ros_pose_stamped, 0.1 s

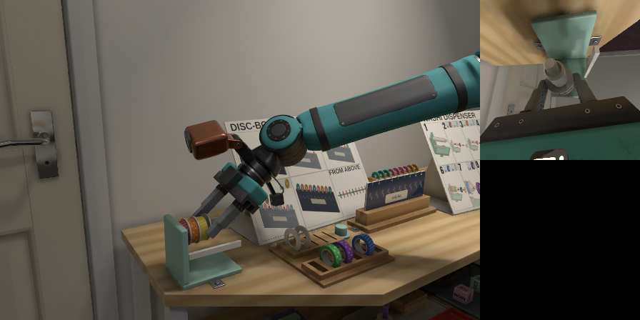R 685 732 94, 20 71 -68, -98 10 -19, 51. Base. Camera 116 1070 371, 78 -58 -22, -59 -81 0
pose: {position: {x: 0.6847, y: 0.7324, z: 0.0942}, orientation: {x: -0.643, y: 0.652, z: 0.199, w: 0.350}}
gripper: {position: 0.0507}
base: {forward: 0.0000, left: 0.0000, turn_left: 0.000}

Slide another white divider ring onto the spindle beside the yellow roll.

pose: {position: {x: 0.6854, y: 0.7360, z: 0.0942}, orientation: {x: -0.642, y: 0.652, z: 0.199, w: 0.351}}
gripper: {position: 0.0482}
base: {forward: 0.0001, left: -0.0001, turn_left: 0.000}
